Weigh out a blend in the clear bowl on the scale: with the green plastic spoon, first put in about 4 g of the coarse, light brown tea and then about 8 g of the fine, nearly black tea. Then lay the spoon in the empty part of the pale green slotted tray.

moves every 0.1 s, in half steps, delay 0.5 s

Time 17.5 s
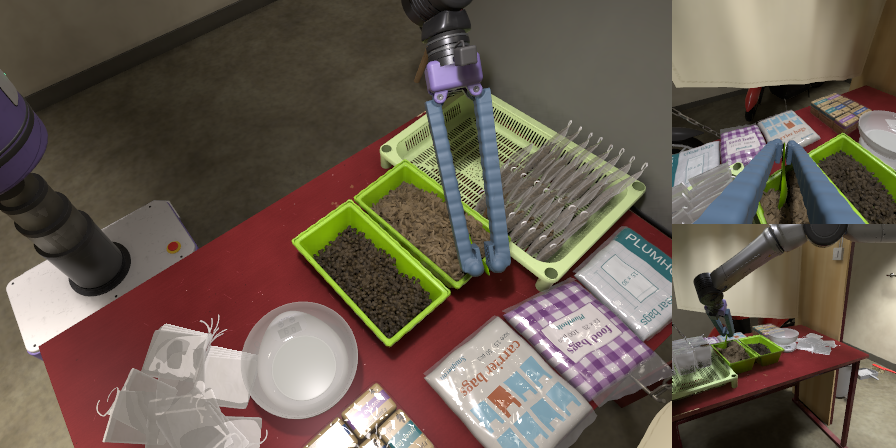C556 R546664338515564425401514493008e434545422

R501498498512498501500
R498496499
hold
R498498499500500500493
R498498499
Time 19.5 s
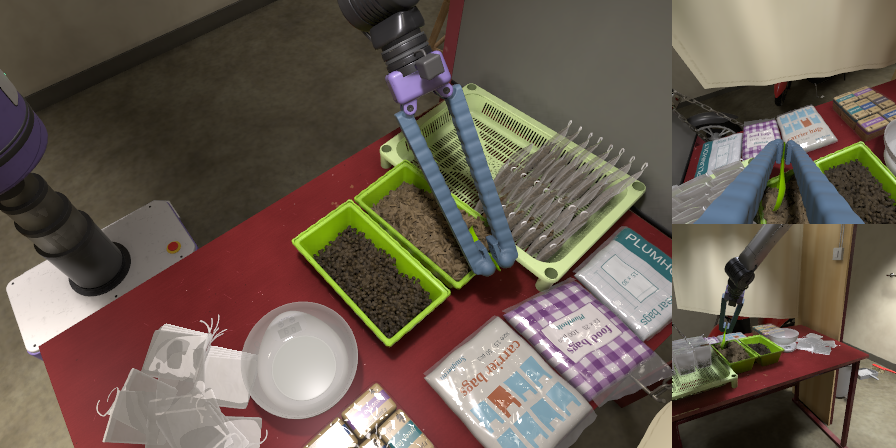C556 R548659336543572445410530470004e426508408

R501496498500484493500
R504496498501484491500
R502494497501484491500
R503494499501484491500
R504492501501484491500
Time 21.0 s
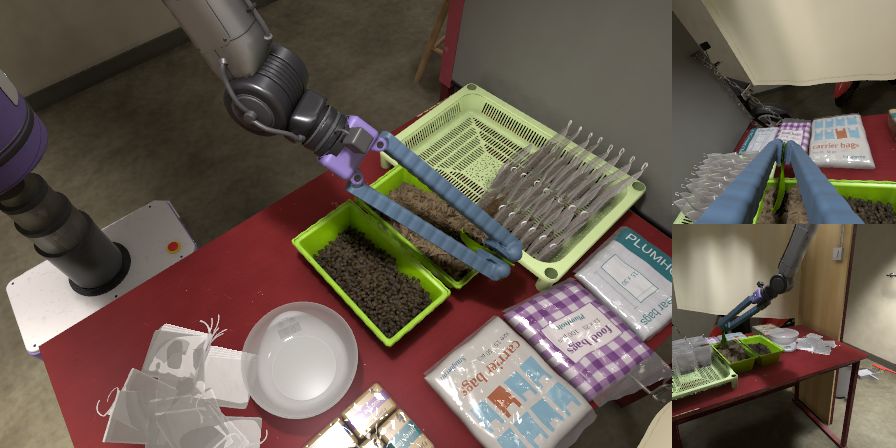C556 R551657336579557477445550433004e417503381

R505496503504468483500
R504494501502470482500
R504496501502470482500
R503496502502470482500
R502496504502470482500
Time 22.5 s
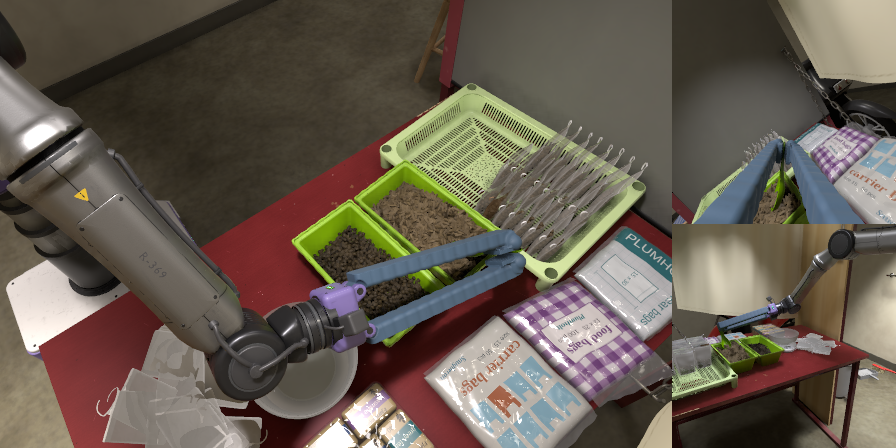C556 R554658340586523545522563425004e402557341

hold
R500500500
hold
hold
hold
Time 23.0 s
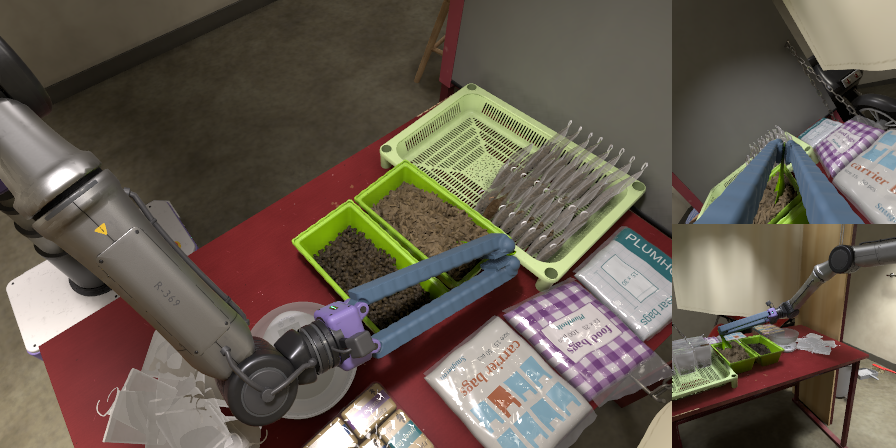C556 R553663342584521551527565429004e400571341

hold
hold
hold
hold
hold
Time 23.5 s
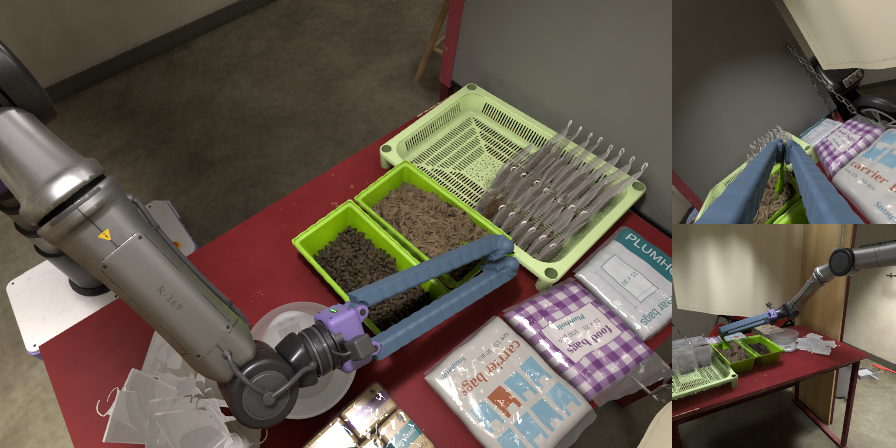C556 R553663342584520550527565429004e400571341

hold
hold
hold
hold
hold
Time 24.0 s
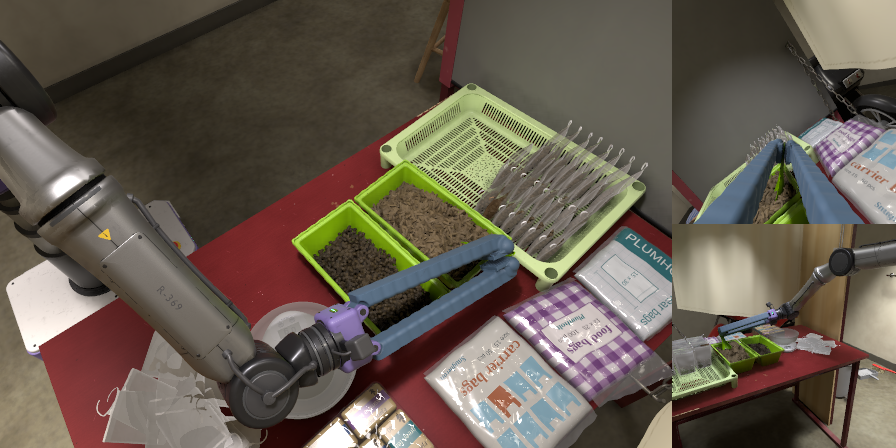C556 R553663342584520550527565429004e400571341

hold
hold
hold
hold
hold
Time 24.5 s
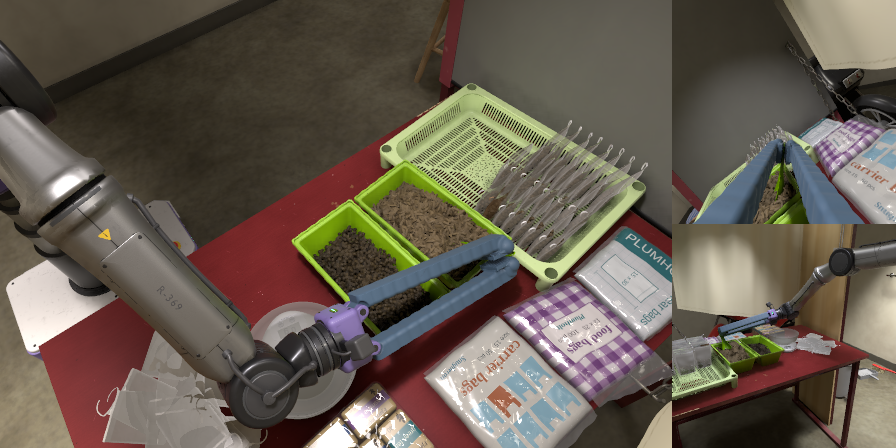C556 R553663342584520550527565429004e400571341

hold
hold
hold
hold
hold
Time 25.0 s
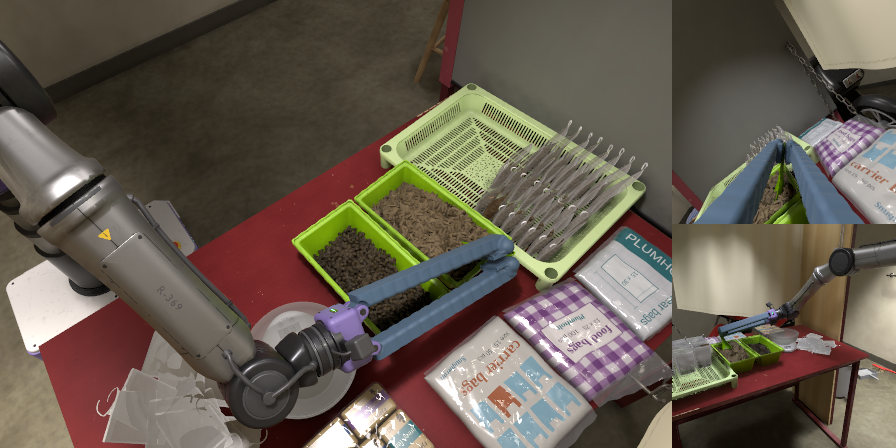C556 R553663342584520550527565429004e400571341

hold
hold
hold
hold
hold
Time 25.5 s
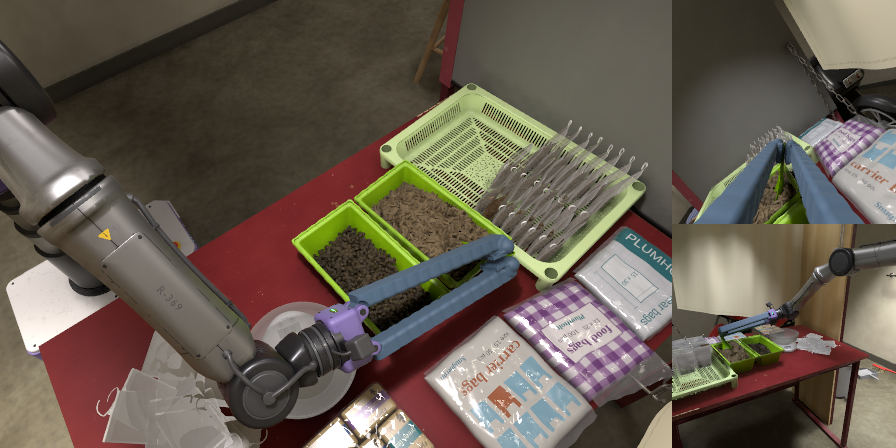C556 R553663342584520550527565429004e400571341

hold
hold
hold
hold
hold
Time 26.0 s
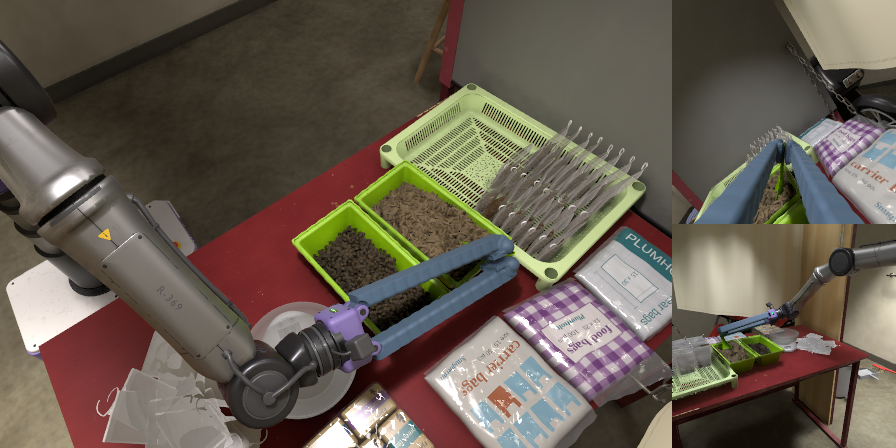C556 R553663342584520550527565429004e400571341

hold
hold
hold
hold
hold
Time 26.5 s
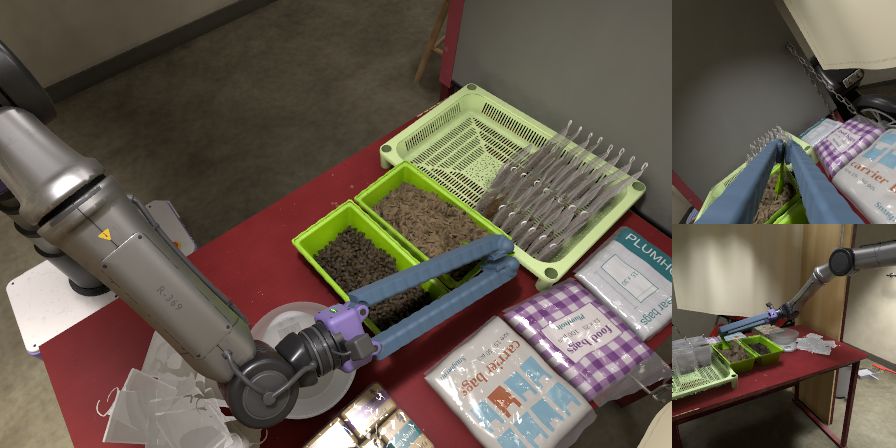C556 R553663342584520550527565429004e400571341

hold
hold
hold
hold
hold
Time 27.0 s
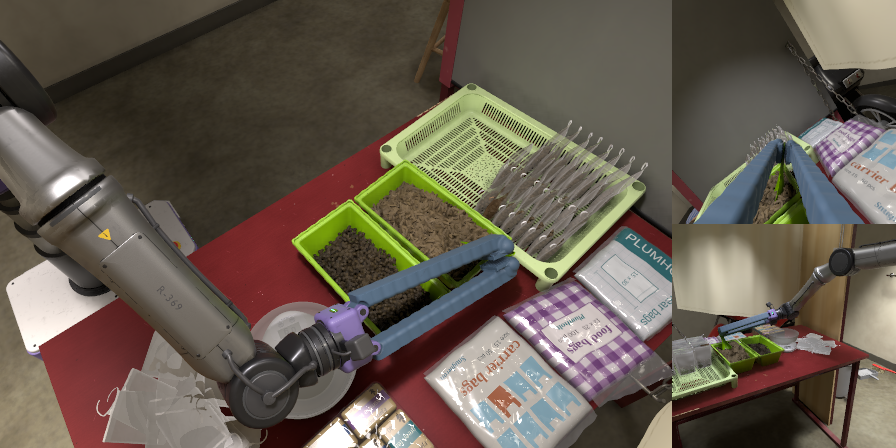C556 R553663342584520550527565429004e400571341

hold
R498496499500500500521
hold
hold
R499498502
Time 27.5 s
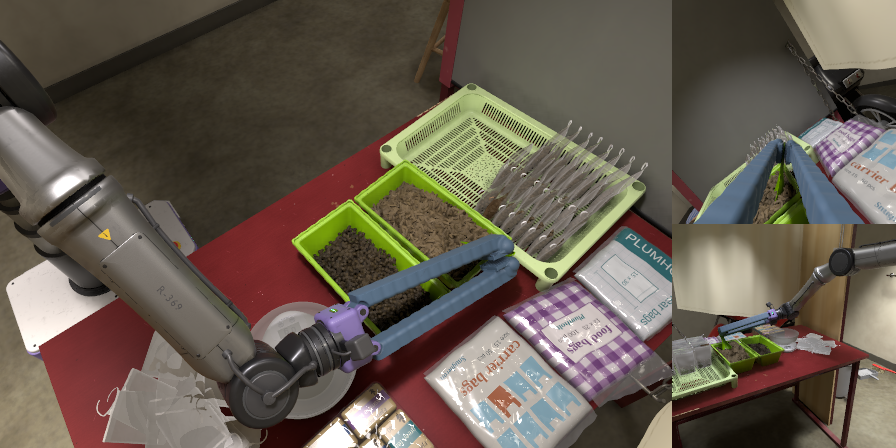C556 R553663342584520550527565429004e400571341

hold
R501496498498504503500
R501496498494510508500
R500496500490516510503
R497498501488520514500
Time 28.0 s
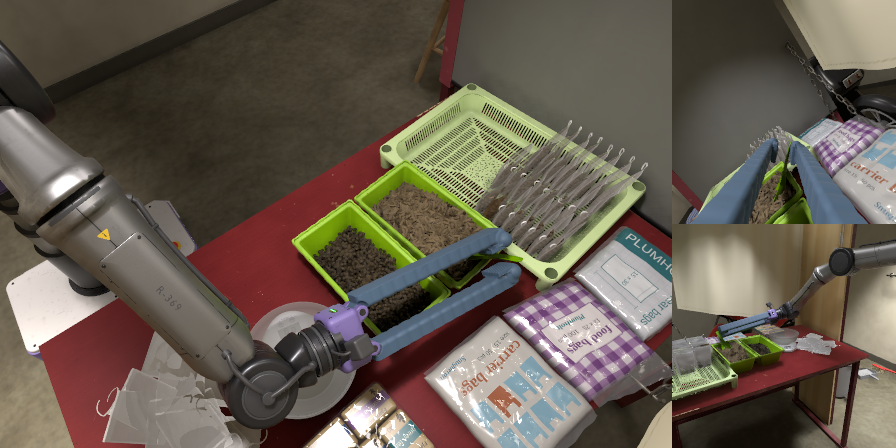C556 R553663342584520550527565429027e400571341

R498498499486522517500
R500496500485522519500
R500498500485524519500
R498498499485524519504
R498496499485526519500
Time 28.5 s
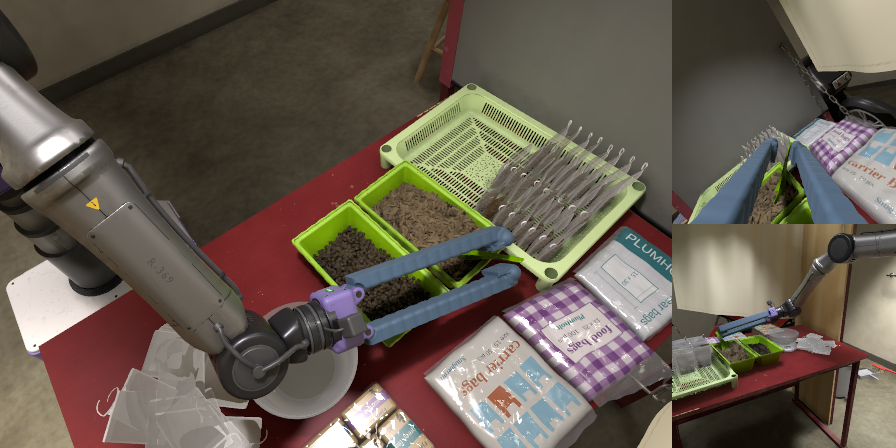C556 R553663341588527539514562423030e404551343

R498496499485526519500
R498498499485526519500
R498496499485526519500
R501496498485526519500
R501498498484526516500
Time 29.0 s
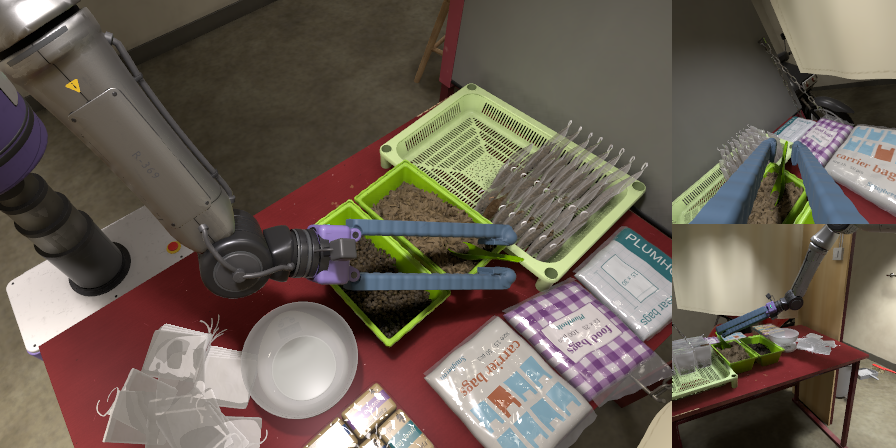C556 R553663341589544513487551415034e411524357

R499498497485524514500
R499498497488522514500
R501496498489520512500
R501498498490518510500
R501498498490518510500
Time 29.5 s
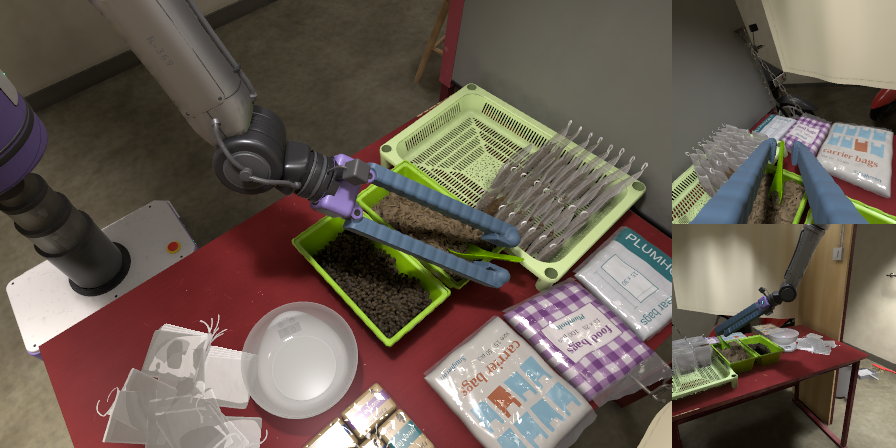C556 R552663341581557486460536415034e417509376

R501496498489518509500
R501496498489516509500
R499498497492516509500
R498498496492518509500
R498498499490516508500
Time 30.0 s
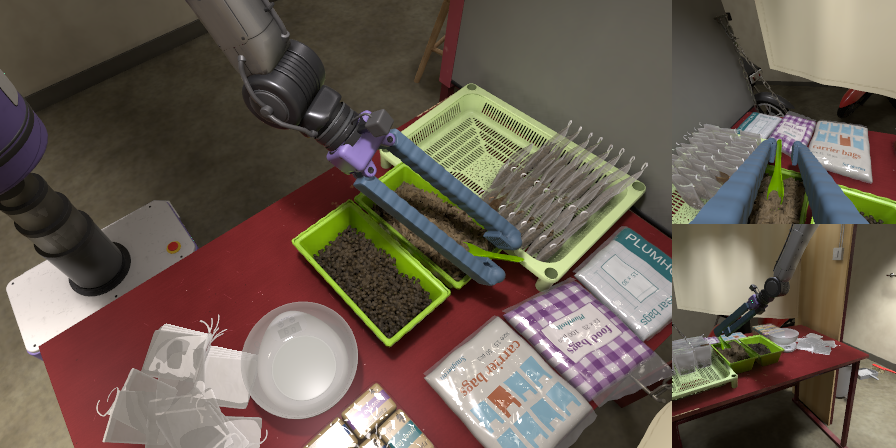C556 R552664340571563468443523421034e421506391

R498500499490516508500
R498498496490518510500
R497496498490518510500
R496498499488520511500
R495500497488522511500
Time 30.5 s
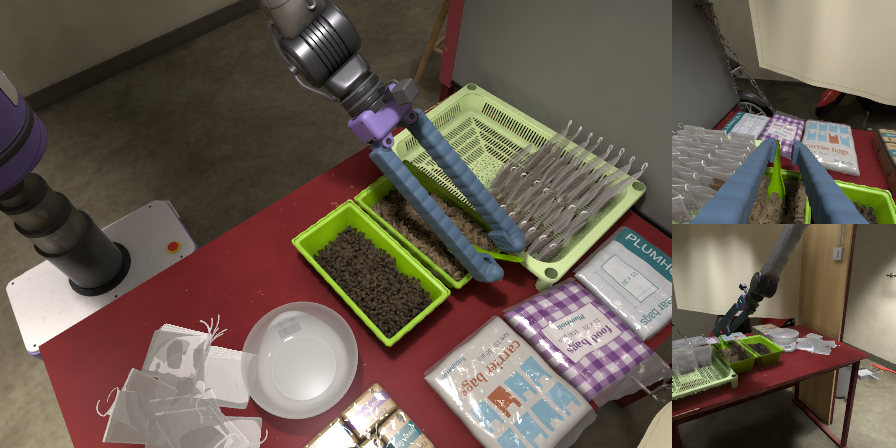C556 R552664340560565453431511428034e425508403

R497498498488520511500
R497500498489518509500
R496500499493514507500
R496498502495506504500
R498496499
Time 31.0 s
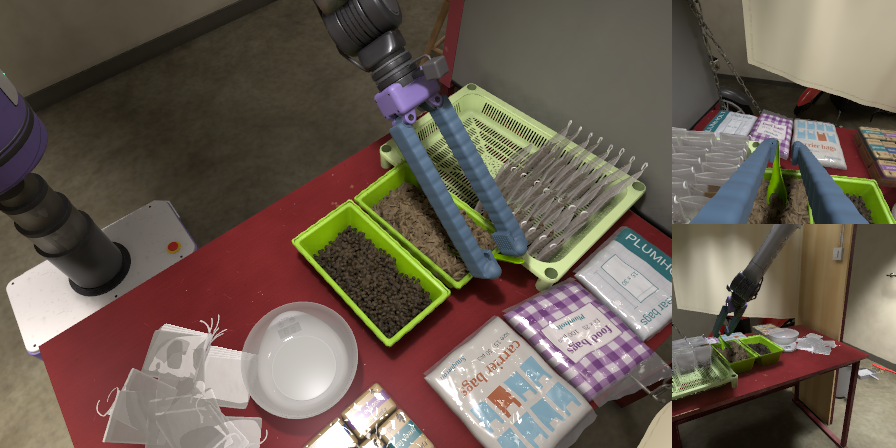C556 R552664340544565438420498441034e430518414

hold
hold
hold
hold
hold
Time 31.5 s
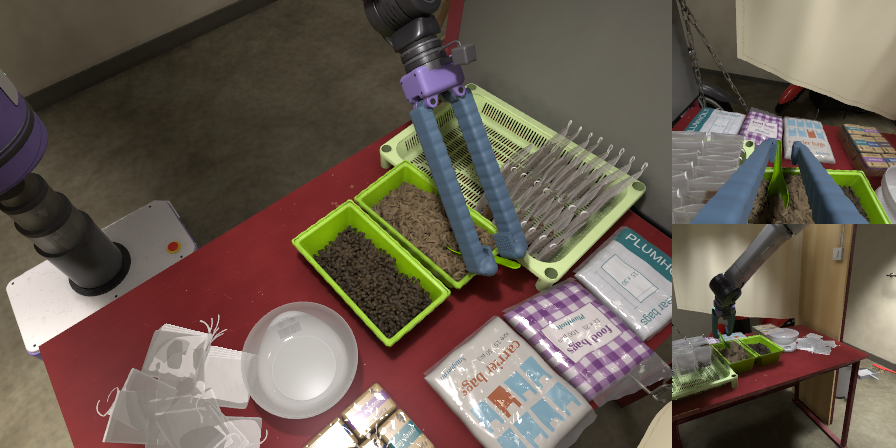C556 R551664340533564431415489449034e432528419

hold
hold
hold
hold
hold
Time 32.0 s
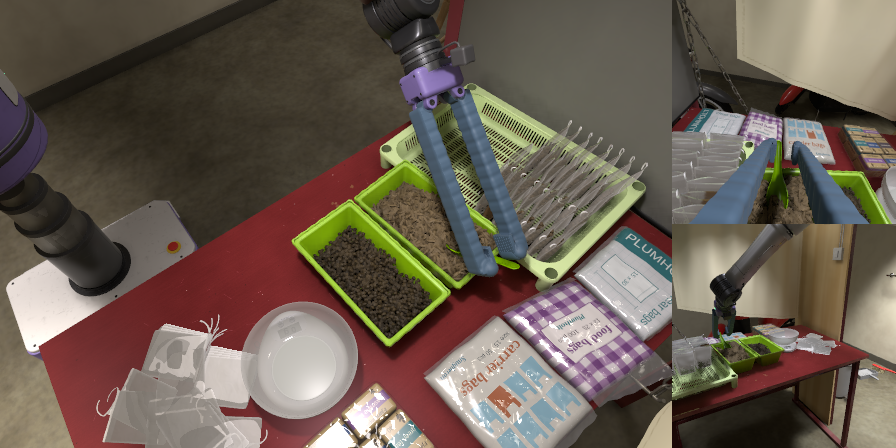C556 R552665340534564431415490449034e432528419

hold
hold
hold
hold
hold
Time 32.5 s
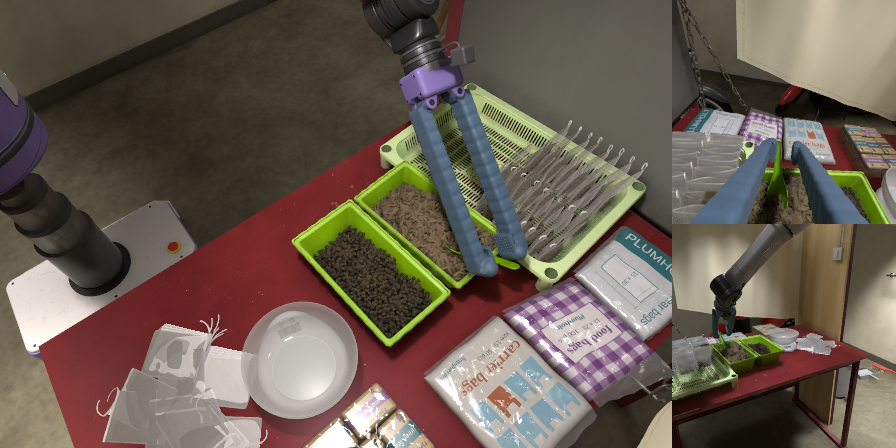C556 R552665340534564431415490449034e432528419

hold
hold
hold
hold
hold
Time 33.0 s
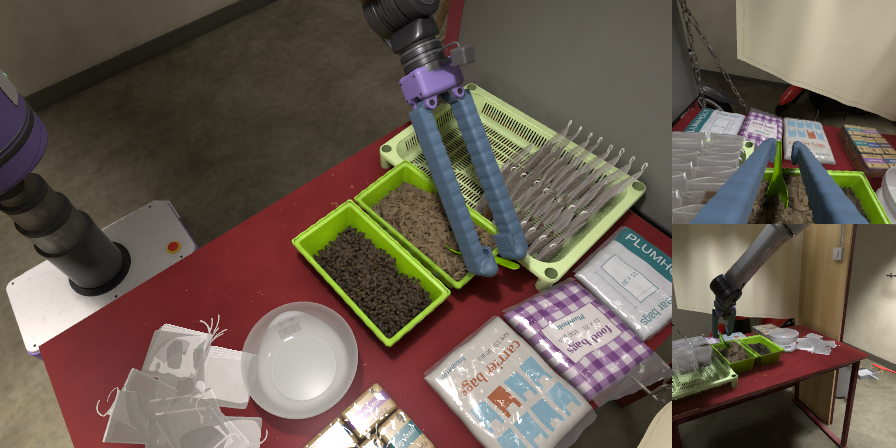C556 R551665340534564431415490449034e432528419

hold
hold
hold
hold
hold
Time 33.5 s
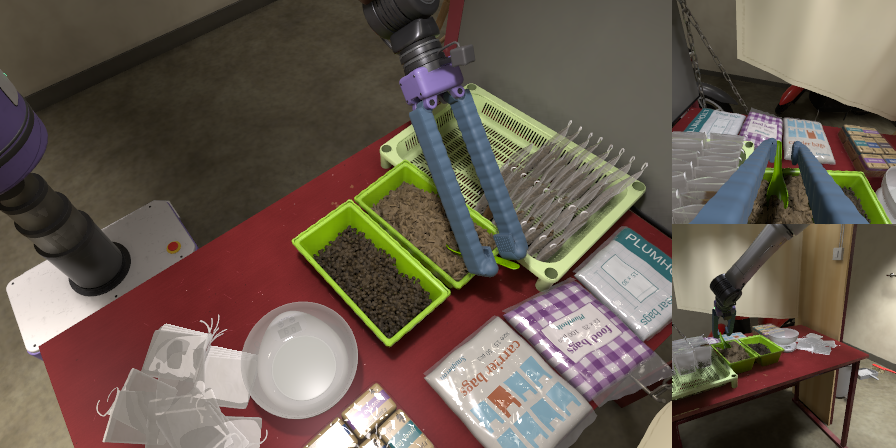C556 R552665340534564431415490449034e432528419

hold
hold
hold
hold
hold
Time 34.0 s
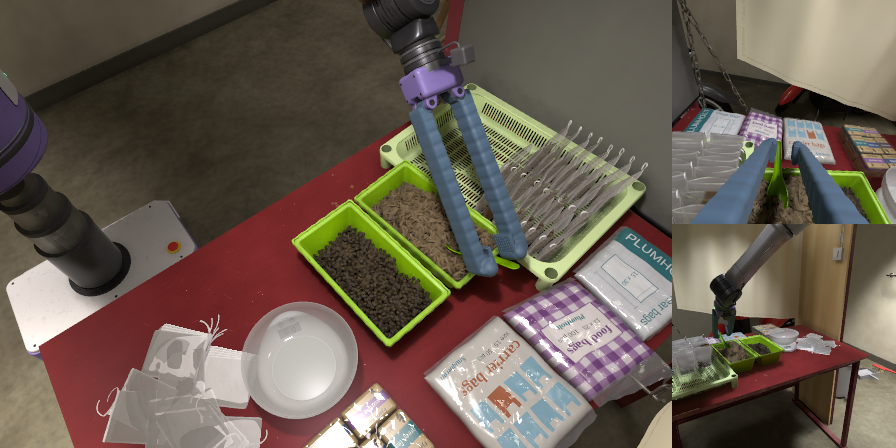C556 R551665340534564431415490449034e432528419

hold
hold
hold
hold
hold
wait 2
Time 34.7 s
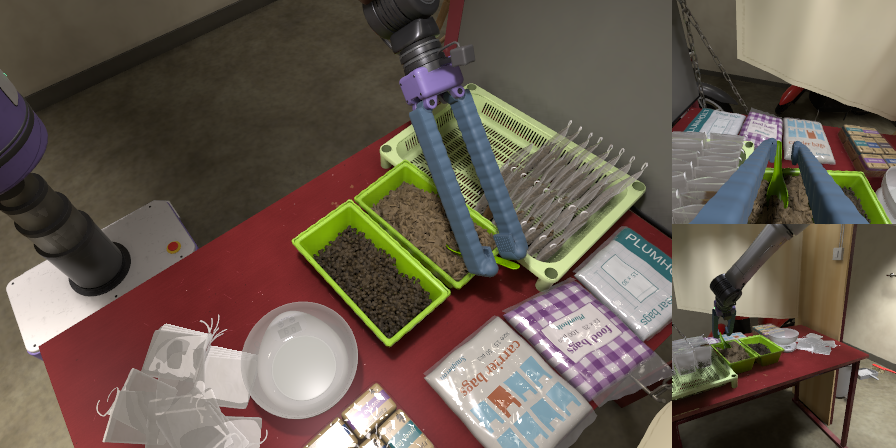C556 R551665340534564431415490449034e432528419

hold
hold
hold
hold
hold
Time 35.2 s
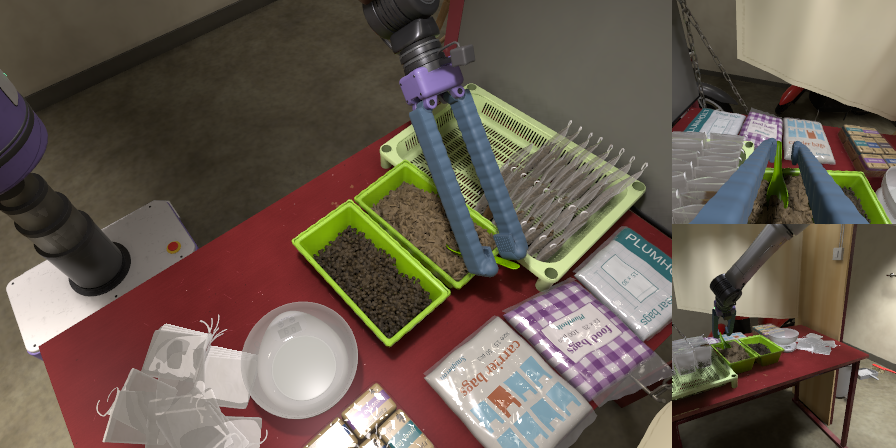C556 R552665340534564431415490449034e432528419

hold
hold
hold
hold
hold
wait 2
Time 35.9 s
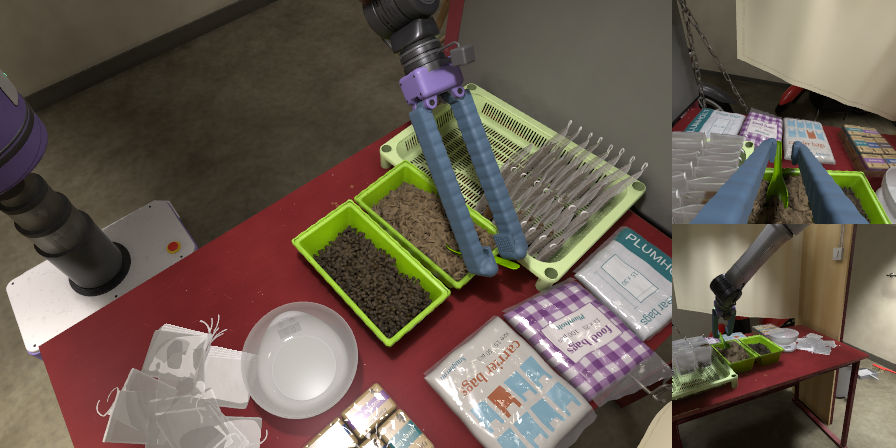C556 R551665340534564431415490449034e432528419

hold
hold
hold
hold
hold
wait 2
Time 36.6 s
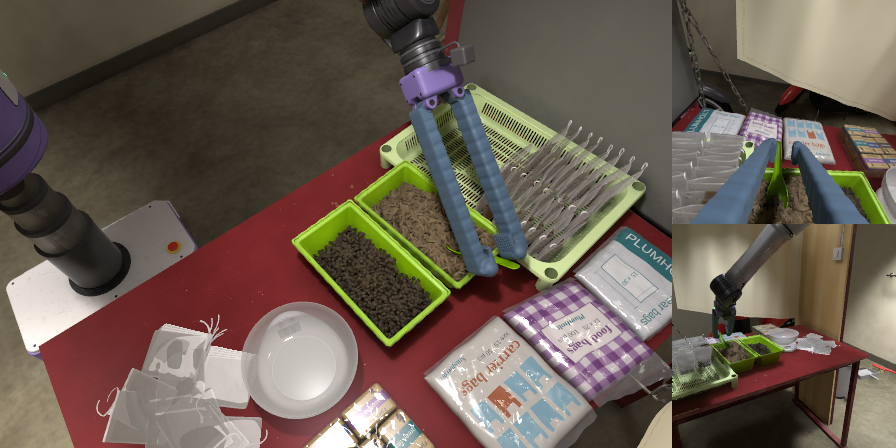C556 R551665340534564431415490449034e432528419

hold
hold
hold
hold
hold
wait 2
